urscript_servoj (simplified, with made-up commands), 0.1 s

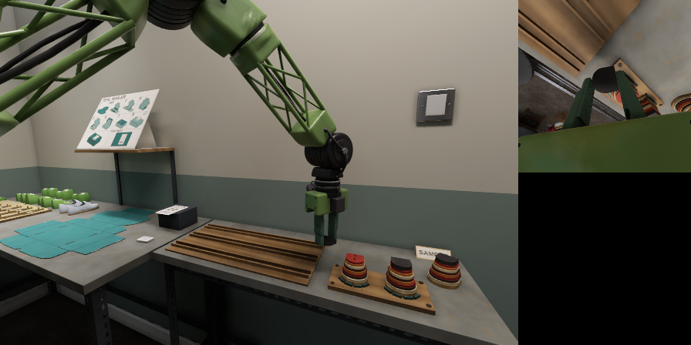R joints 8 45 90 0 45 -94, 930 -121 86, 0 0 -100, 100 -8 -1, 37. Torso joints 592. Base. Camera 448 -489 357, 58 80 -14, 81 -59 -2
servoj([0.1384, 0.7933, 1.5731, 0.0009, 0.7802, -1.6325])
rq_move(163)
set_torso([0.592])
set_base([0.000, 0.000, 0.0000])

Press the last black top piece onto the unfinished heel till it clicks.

servoj([0.1771, 0.8114, 1.5151, -0.0019, 0.8202, -1.9834])
rq_move(186)
set_base([0.000, 0.000, 0.0003])
